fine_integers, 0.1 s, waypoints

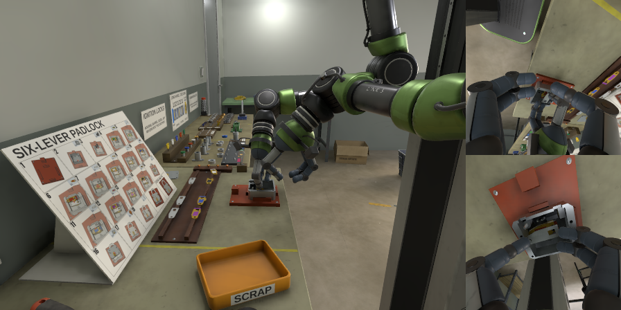R 312 -150 41, 0 3 -100, -24 -97 -3, 39, tips 0 -28 130, 12 29 131, -12 26 131. L 254 -33 106, 12 -17 -98, 96 29 7, 20, tips 0 19 129, 12 -18 131, -12 -18 131. Base. Camera 330 602 372, 8 -95 -30, -100 -8 -2
31205,-15045,4094,-30907,3824,13,3863,0,-2830,12963,1151,2864,13095,-1152,2623,13054,25431,-3280,10627,17630,23531,-958,2030,0,1903,12912,1152,-1848,13081,-1151,-1827,13086,0,0,0

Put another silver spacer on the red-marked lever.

31203,-15047,3946,-30895,3947,0,3464,0,-2638,12884,1151,2509,12947,-1151,2641,13064,25472,-3260,10669,17788,23537,-956,1979,0,1821,12898,1151,-1803,13069,-1151,-1760,13076,7,0,1
